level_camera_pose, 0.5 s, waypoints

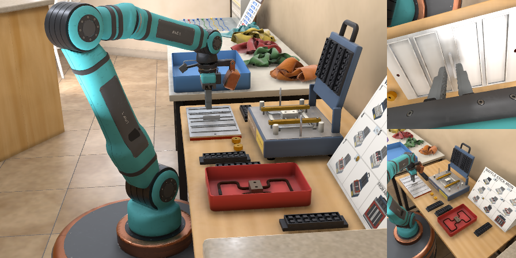R 33 568 1754, 0 100 0, -6 0 100, 18. Camera 639, -1 35 94, 100 3 0
R508642688500600500494500600018

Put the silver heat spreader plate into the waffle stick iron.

R508652689
